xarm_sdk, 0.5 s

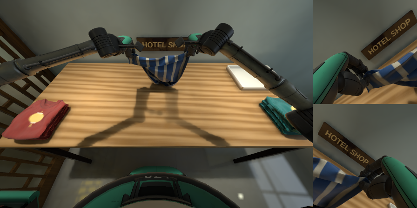R 618 -155 1061, 41 1 -91, 91 2 41, 0, tips 18 47 122, 26 57 126, 5 54 126, -13 49 122, -27 50 110. L 618 123 1052, 42 -5 -91, -90 10 -42, 0, tips 17 -47 121, 22 -60 125, 4 -60 125, -12 -55 122, -28 -57 109. Base. Head 0 48. Camera 116 0 1326, 60 0 -80, 0 -100 0
right.set_servo_cartesian([618.1, -155.4, 1061.0, 155.7, -0.1, 91.2])
right.set_gripper_position(0)
right.move_thumb(17.7, 46.6, 121.6)
right.move_index(26.1, 56.6, 126.2)
right.move_middle(4.6, 53.6, 125.5)
right.move_ring(-12.6, 48.7, 121.7)
right.move_little(-27.2, 50.3, 109.5)
left.set_servo_cartesian([618.1, 123.1, 1052.5, -155.3, -0.2, -96.4])
left.set_gripper_position(0)
left.move_thumb(16.7, -47.1, 120.8)
left.move_index(22.4, -59.8, 125.3)
left.move_middle(4.0, -60.0, 124.9)
left.move_ring(-12.4, -54.6, 122.0)
left.move_little(-27.9, -57.2, 109.5)
base.move(0.0, 0.0, 0.0)
head.move(0.0, 48.1)

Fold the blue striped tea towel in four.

right.set_servo_cartesian([651.2, -145.2, 1148.5, 144.0, -0.4, 91.2])
right.move_thumb(18.7, 68.8, 109.9)
right.move_index(20.1, 37.9, 118.2)
right.move_middle(4.1, 46.2, 121.3)
right.move_ring(-12.6, 48.6, 121.7)
right.move_little(-27.1, 50.3, 109.5)
left.set_servo_cartesian([651.2, 135.9, 1138.1, -143.3, -0.2, -97.8])
left.move_thumb(19.0, -65.7, 111.3)
left.move_index(20.4, -44.2, 119.2)
left.move_middle(4.2, -52.9, 121.7)
left.move_little(-27.0, -57.5, 109.5)
base.move(0.1, 0.1, 0.0)
